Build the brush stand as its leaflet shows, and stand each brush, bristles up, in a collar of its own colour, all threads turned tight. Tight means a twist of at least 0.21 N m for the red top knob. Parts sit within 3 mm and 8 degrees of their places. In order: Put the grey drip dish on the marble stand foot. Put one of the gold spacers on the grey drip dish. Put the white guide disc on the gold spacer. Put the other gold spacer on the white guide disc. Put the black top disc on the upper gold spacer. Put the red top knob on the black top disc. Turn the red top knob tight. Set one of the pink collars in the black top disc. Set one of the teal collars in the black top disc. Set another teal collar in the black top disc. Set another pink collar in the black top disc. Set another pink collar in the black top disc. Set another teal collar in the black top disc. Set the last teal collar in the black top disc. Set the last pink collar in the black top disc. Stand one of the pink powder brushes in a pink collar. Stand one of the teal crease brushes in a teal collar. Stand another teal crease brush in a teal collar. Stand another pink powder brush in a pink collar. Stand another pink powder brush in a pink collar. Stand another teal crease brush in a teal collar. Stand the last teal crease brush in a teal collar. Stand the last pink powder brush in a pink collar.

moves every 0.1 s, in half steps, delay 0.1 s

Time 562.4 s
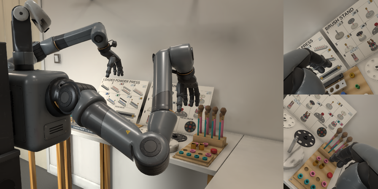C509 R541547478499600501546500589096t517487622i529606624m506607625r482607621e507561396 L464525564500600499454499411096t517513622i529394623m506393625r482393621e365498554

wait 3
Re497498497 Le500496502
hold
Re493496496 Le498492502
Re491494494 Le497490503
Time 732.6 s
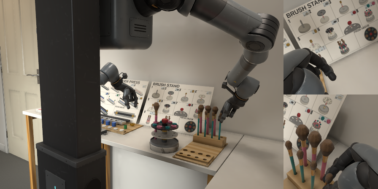C509 R595573530459591503526508596000t515536624i524554625m506543573r487540565e585481430 L487567562521596483447497415020t517479623i526429624m506456575r487460567e385474550

R500496500m500500497r500500497
R502482500m500500497r500500497
R502464500500500502500
R500446500t503509498m500500497r500500497
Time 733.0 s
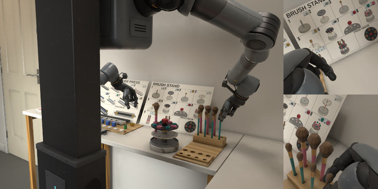C509 R595570530459591503526508596000t515536623i524554625m506544569r487540561e586481430 L487567562521596483447497415020t517479623i526429624m506456575r487460567e385474550

R494436499500500502500
R471428494
R448424487498500502500m500500497r500501498
R436424482e511444459
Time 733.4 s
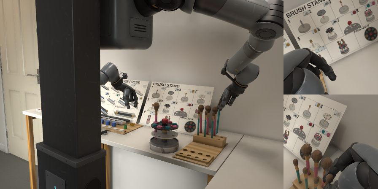C509 R591556528458591503526509596000t515536624i524554625m506544566r487541559e588473425 L487567562521596483447497415020t517479623i526429624m506456575r487460567e385474550

R432428485
R426440490m500501499r500501499
R419452497
R411470503
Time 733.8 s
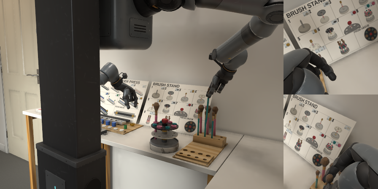C509 R576541525459591503527509596000t515536624i524554625m506544564r487542557e590463416 L487567562521596483447497415020t517479623i526429624m506456575r487460567e385474550

R404484508
R399494513
R400502517
R400506526
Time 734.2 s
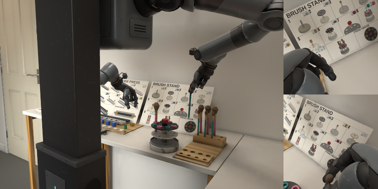C509 R555538528458591503527509596000t515536624i524554625m506545564r486542557e589467416 L487567562521596483447497415020t517479623i526429624m506456575r487460567e385474550

R403508530
R408512536
R418514538
R438512532t504509497e482538545
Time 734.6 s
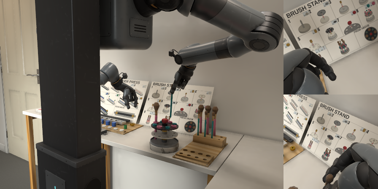C509 R534540535458591503527509596000t515536624i524554625m506545564r487542557e585481425 L487567562521596483447497415020t517479623i526429624m506456575r487460567e385474550

R461508520502500500500
R479504510
hold
hold
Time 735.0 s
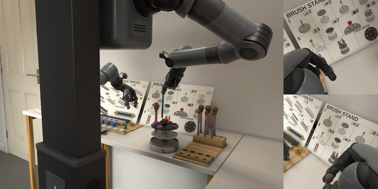C509 R526542539458591503527509596000t516536624i524554625m506545564r486542557e582488432 L487567562521596483447497415020t517479623i526429624m506456575r487460567e385474550

hold
R500502500496500499500
R498504502492500498500
R498506502492500498500
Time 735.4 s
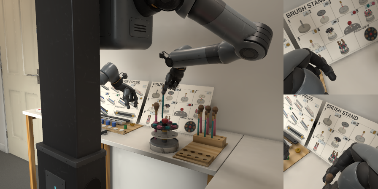C509 R527542539459591502527510596000t516536624i524554625m506545564r487542557e582488432 L487567562521596483447497415020t517479623i526429624m506456575r487460567e385474550

R500510500492500498500
R500518500
R500528500
R500540498
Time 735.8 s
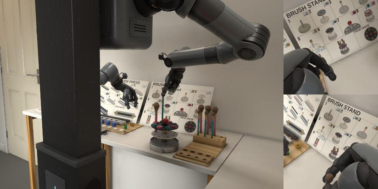C509 R526545539459591498527514595000t516536624i524554625m506545564r486542557e582488435 L487567562521596483447497415020t517479623i526429624m506456575r487460567e385474550

R500550498
R500550500
R500546500
R500548500
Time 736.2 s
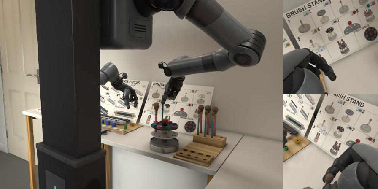C509 R526555539459591498527514595000t516536624i524554625m506545564r487542557e579492435 L487567562521596483447497415020t517479623i526429624m506456575r487460567e385474550

R500548500
R500540500
R500532500e493508503
R500516500
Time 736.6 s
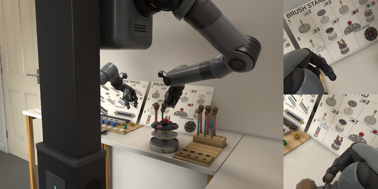C509 R526565539459591498526514595000t516536624i524554625m506545564r487542557e576497435 L487567562521596483447497415020t517479623i526429624m506456575r487460567e385474550

hold
R500500500
hold
hold
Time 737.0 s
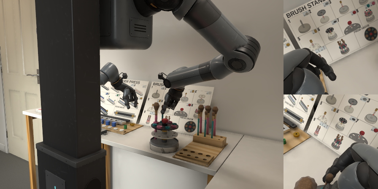C509 R526566539459591498527514595000t516536624i524554625m506545564r487542557e576497435 L487567562521596483447497415020t517479623i526429624m506456575r487460567e385474550

R500502502t502506498i499494498
R499502504t501501500i500499500
Rt500499500i500501500
Rt500498500i500501500
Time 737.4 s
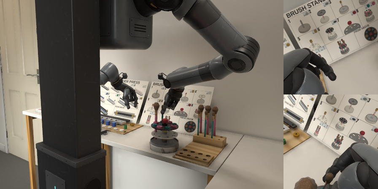C509 R526567540459591498527514595000t516535624i524555626m506545564r487542557e576497436 L487567562521596483447497415020t517479623i526429624m506456575r487460567e385474550

R500500500t500498500i500502500
R502500500t500498500i500502500
R516498501t501494500i501507499m500499503r500499502
R533496499t501495500i501507499m500500506r500499505
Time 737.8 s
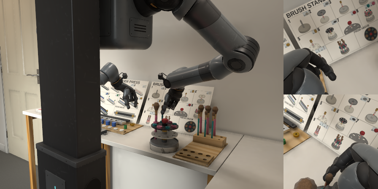C509 R527567540459591498527514595002t516533624i524557626m506545564r487542557e576497436 L487567562521596483447497415020t517479623i526429624m506456575r487460567e385474550

R555492493500508500500t501497500m500500506r500498506
R573488485502520498500i500502500m500500506r500499506
R586490471502536498500t500499500i500502500m500500505r500499505
R590494460502548500500i500501500m500500504
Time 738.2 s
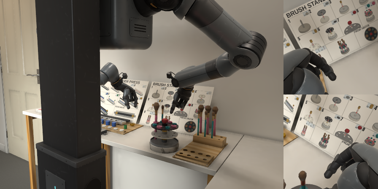C509 R540565538460592503537513592008t517529624i525564625m506544571r487540564e578494431 L487567562521596483447497415020t517479623i526429624m506456575r487460567e385474550

R593496457502552498500m500500503r500500502e493502429
R593496459502552498500
R595496459502552498500
R592498462504550499500
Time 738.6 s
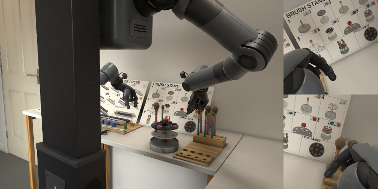C509 R558564530463591518566512574009t517528624i525565625m506544575r487540566e576494416 L487567561521596483447497415020t517479623i526429624m506456575r487460567e385474550

R590506470502552498500
R586514480502552498500e480520488
R579524494502550498500e478528506
R568532506502546498500e477536524
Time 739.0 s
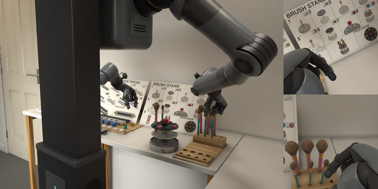C509 R581565524475591534591510539010t517528624i525565625m506544575r487540566e572497408 L487567562521596483447497415020t517479623i526429624m506456575r487460567e385474550

R550530513502536498500
R532524513500524498500
R514512509500512498500
hold
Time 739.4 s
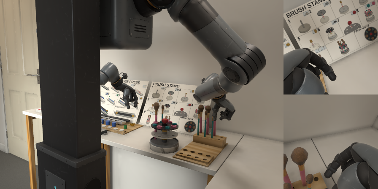C509 R591571527485590540598509517010t517528624i525565625m506544575r487540566e568504414 L487567562521596483447497415020t517479623i526429624m506456575r487460567e385474550

hold
hold
R492504509
R486508516502498498500
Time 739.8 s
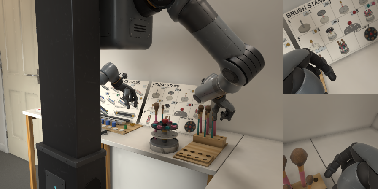C509 R591571527485590541598509516010t517528624i525565625m506544575r487540566e568504414 L487567562521596483447497415020t517479623i526429624m506456575r487460567e385474550

R483506521
R483504521502500498500t500504500i500498500
R488502520t500506500i500496500
R490502516i500496500
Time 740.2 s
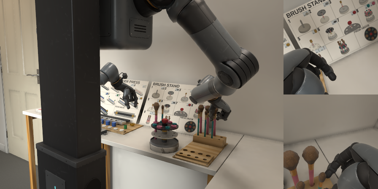C509 R588572531486590542598507517009t517529624i525564625m506544575r487540566e566507417 L487567562521596483447497415020t517479623i526429624m506456575r487460567e385474550

R496500509t500505500i500496500
Rt500505500i500495500
Rt500505500
Rt500505500i500495500
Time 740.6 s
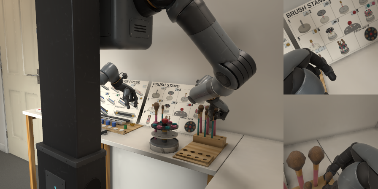C509 R587572534486590542598507517000t517536624i525559625m506544575r487540566e565508420 L487567562521596483447497415020t517479623i526429624m506456575r487460567e385474550

Rt500502499i500498499
Rt501505498i500494498m500500498r500500499
Rt501508497i499492497m500500497r500500497
hold
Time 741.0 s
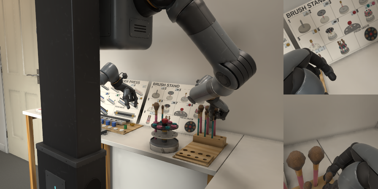C509 R587572533486590542598507517000t516537624i524557625m506544574r487540566e565508419 L487567562521596483447497415020t517479623i526429624m506456575r487460567e385474550

R500498500m500500497r500500497
R500484502t502508498m500500497r500500497
R500466502498500502500m500500497
R500450502t503507498m500500497r500500497e521480498
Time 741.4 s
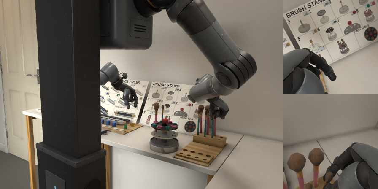C509 R587571534486590542598507517000t515538623i524557625m506544571r487540562e565507419 L487567562521596483447497415020t517479623i526429624m506456575r487460567e385474550

R494442501498500502500
R468446489i499492497m500500497r500501497
R438456474
R421458467m500500497r500501498
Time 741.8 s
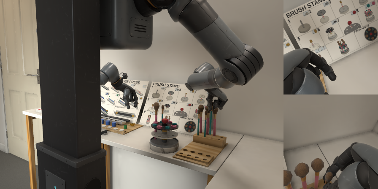C509 R582559532485590541598509517000t516538623i524557625m506544567r487541559e568504417 L487567562521596483447497415020t517479623i526429624m506456575r487460567e385474550

R415458465e489504475
R415460467e490504479
R417460468m500501498r500501499e485508483
R415458467e481512486
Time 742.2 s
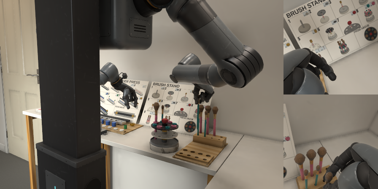C509 R566550525485590541598508517000t516538623i524557625m506544565r487541557e566505411 L487567561521596483447497415020t517479623i526429624m506456575r487460567e385474550

R415458467e479514491
R415460467e478516497
R415462469e474520505
R417468478e472526516
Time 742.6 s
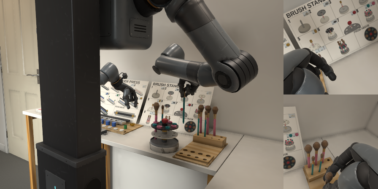C509 R545540517485590541598509517000t516538623i524557625m506545563r486542557e561508409 L487567562521596483447497415020t517479623i526429624m506456575r487460567e385474550

R420478491e469528528
R423490506e465530540
R427502517e463530547
R433514528e462528553
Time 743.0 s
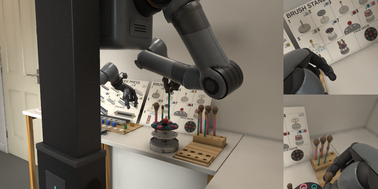C509 R528536516485590541598508517000t516538623i524557625m506545563r486542557e554514414 L487567562521596483447497415020t517479623i526429624m506456575r487460567e385474550

R443522535e464524552
R456522532e473516541
R472516525
R487508514
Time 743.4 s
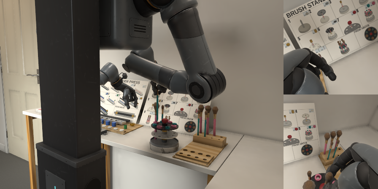C509 R517540523485590541598508517000t516538623i524557625m506545563r486542557e547519425 L487567562521596483447497415020t517479623i526429624m506456575r487460567e385474550

hold
hold
hold
hold
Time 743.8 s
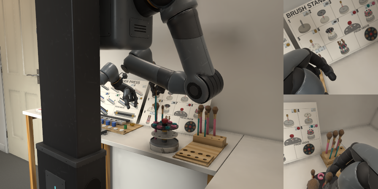C509 R516541524485590541598509517000t516538623i524557625m506545563r486542557e546520427 L487567562521596483447497415020t517479623i526429624m506456575r487460567e385474550

R502506498497500503500
R503512497497502505500
R501518496
R500522498498500502500
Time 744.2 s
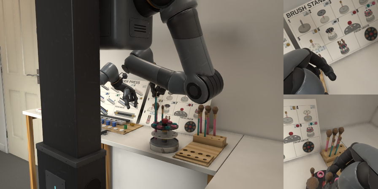C509 R516542524483590540598511516000t516538623i524557625m506545563r486542557e546520426 L487567562521596483447497415020t517479623i526429624m506456575r487460567e385474550

R500526500
R502532500
R500542500e506496491
R500548500e506496493
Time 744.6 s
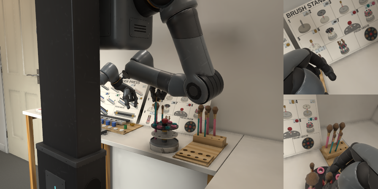C509 R516549524483591539598512516000t516538623i524557625m506545563r486542557e545520425 L487567562521596483447497415020t517479623i526429624m506456575r487460567e385474550

R500544500e502500492
R500540500e499502494
R500540500e499500494
R500542498e499500494
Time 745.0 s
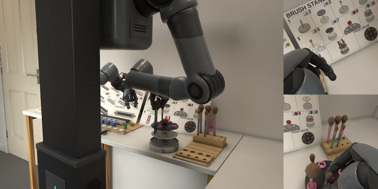C509 R516558524483590539598512516000t516538623i524557625m506545563r486542557e546520423 L487567562521596483447497415020t517479623i526429624m506456575r487460567e385474550

R500536498t503508498e499500496
R500526500e498500498
R500514500e500500498
hold
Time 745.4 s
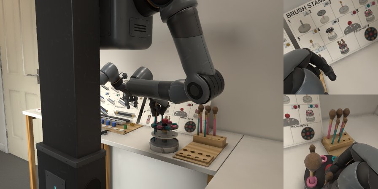C509 R516566524483590539598512516000t516538624i524557625m506545563r486542557e545520423 L487567562521596483447497415020t517479623i526429624m506456575r487460567e385474550

hold
R500500500
Rt502506498i499494498
R498502500t501502499i500498499
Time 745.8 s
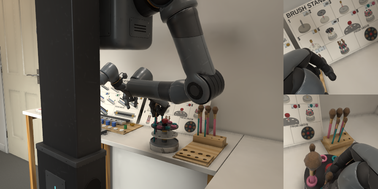C509 R516566524483590539598512516000t516538624i524557625m506545563r486542557e545520423 L487567562521596483447497415020t517479623i526429624m506456575r487460567e385474550

R494502499t500499500i500501500
Rt500499500i500501500
Rt500498500i500502500
Rt500497500i500502500
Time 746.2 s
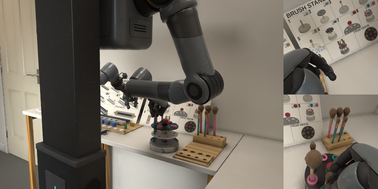C509 R515566524483591539598512516000t516536624i524558625m506545563r486542557e545520423 L487567562521596483447497415020t517479623i526429624m506456575r487460567e385474550

R502500498t500493500i500506500m500500502r500499502
R507498487m500499506r500499505
R516496475i500503500m500500506r500498506
R531494468t501498500m500500506r500499506
